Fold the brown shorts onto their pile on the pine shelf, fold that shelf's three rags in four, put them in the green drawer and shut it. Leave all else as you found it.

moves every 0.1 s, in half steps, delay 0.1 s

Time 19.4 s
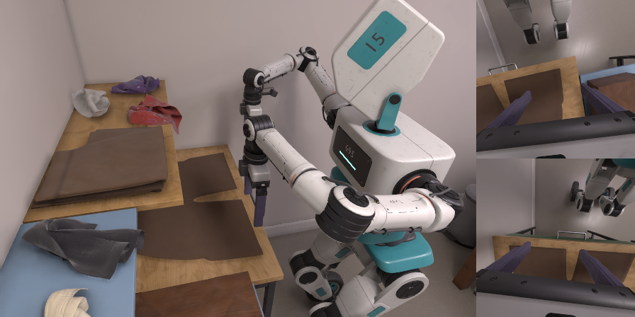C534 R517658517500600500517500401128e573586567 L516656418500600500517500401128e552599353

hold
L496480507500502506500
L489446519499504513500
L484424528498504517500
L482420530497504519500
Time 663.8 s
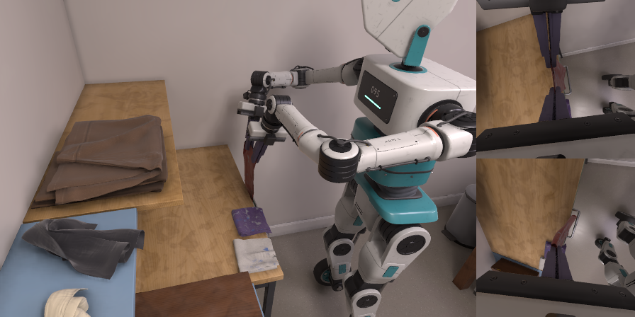C534 R513657500486590459594525524003e572612581 L518657483478594527596516524003e560596395

R464504490499500504500 L462504488
R464506493 L464504490499500502500
R466506494 L465506491
R467508492500502503500 L464508490499500504500
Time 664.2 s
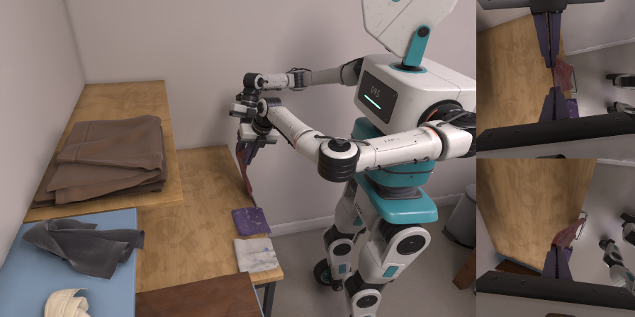C534 R505658498485590459593527524003e569613577 L510658481477594526596517524003e560597396

R465510491 L464510490
R465510491500500503500 L467510490
R464512493499500504500 L465512491500500503500
R466514494 L465514491499500504500
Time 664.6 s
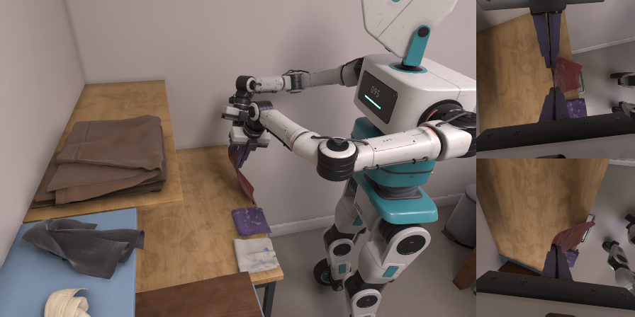C534 R498660496483589459593529523003e565614572 L502661479476593526595518523003e560598398

R467514492500500503500 L467516490
R468516494499500504500 L468516491499498504500
R468518494 L470518492
R471520494499500504500 L471520491499500504500
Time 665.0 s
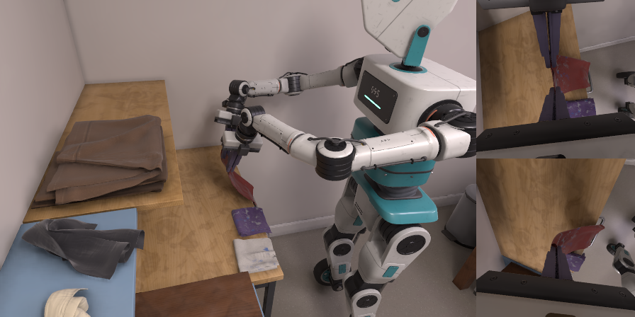C534 R491664494481589458592531523003e563615567 L495665477473593525595521524003e560599401

R471522494500500506500 L471522491499500504500
R473524495500502506500 L473524492499500504500
R476526495499502504500 L474526493499500504500
R476528495499500504500 L475528492499500504500
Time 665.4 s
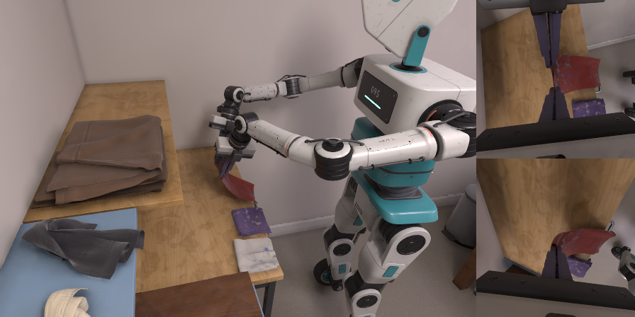C534 R485669493478588457591534523003e561617563 L489670475471592525594524523003e560601404

R477526496499500504500 L477528493499500504500
R486516498 L487516497
L496504499
hold
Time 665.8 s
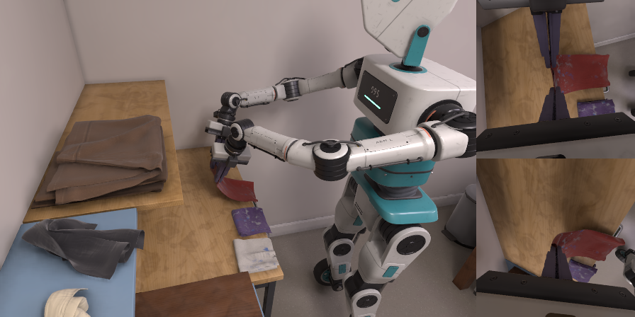C534 R481673492477587457591535523003e561618561 L486674475469592525594525523003e560603406

L500500497
hold
hold
hold
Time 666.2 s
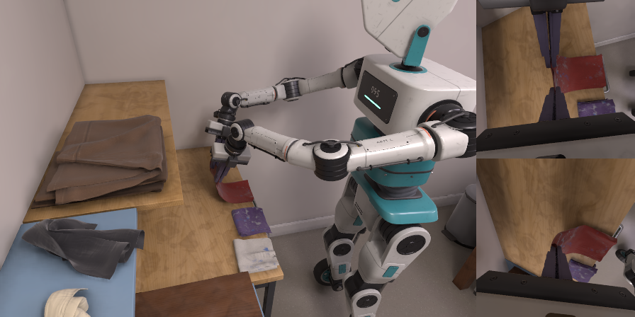C534 R481673492477587457591536523003e561618561 L486674475469592525594525523003e560603406

hold
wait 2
R493512499500500503500 L494510498497500503500
R487522497499500504500 L487522497
R486528498499500504500 L485528495499500504500
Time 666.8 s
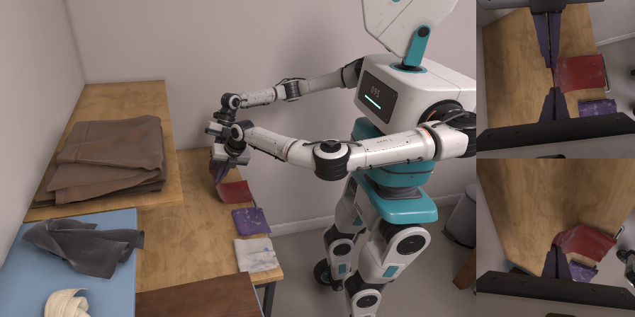C534 R480675491476587456590537523003e561619560 L485676474468592524594527523003e561604407

R484526500500500506500 L487526497500500506500
R484526497500500506500 L485526495498498506500
R489526498499500504500 L487526497498500506500
R503520503499500504500 L503520500499500504500
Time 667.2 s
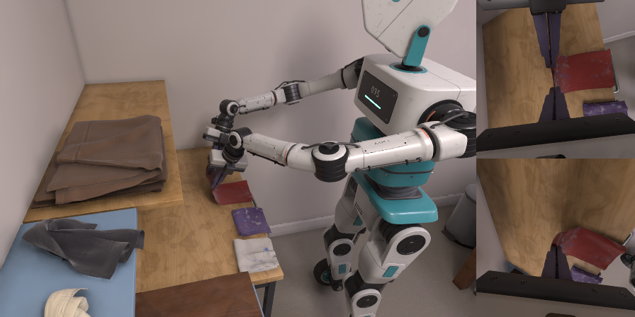C534 R477681491473585456589540523003e561621558 L482682473464591523592531523003e561607409

R520512507499502504500 L520514504
R529508509499502504500 L529508506499500504500
R530508508499500504500 L532508506
R530508508 L532508506499500504500
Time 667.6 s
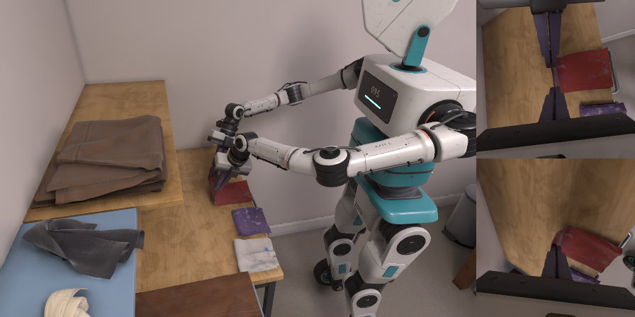C534 R482683492470584455588543522003e564623562 L487684475462590523592533523003e562608406

R530506508500500503500 L529506506
R532506509499500504500 L530506508499500502500
R530506508499500504500 L530506508497500503500
R529506509499500504500 L529506506499500504500
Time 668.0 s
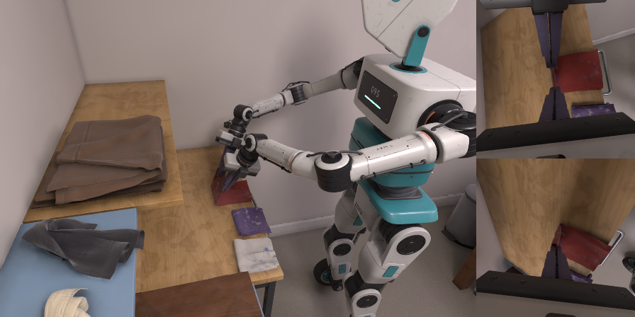C534 R489685494467583455586546521003e571625570 L494686477459589522591536522003e562609401

R527508508499500504500 L529508506499500504500
R526510507499498504500 L527512505499500504500
R526512507499500504500 L527514505498500506500
R527516508499500504500 L524514505498500506500
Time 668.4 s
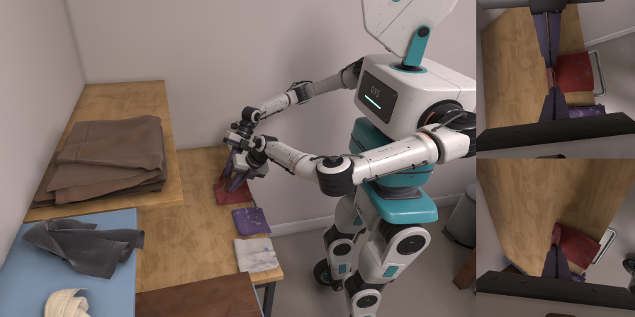C534 R495687495464581454585549521003e576626575 L500688478456587521589540522003e563611399

R525518508498500506500 L524516505499500504500
R523520507498500506500 L524520505499500504500
R522520506499500504500 L522520506499500504500
R515512505 L513512503
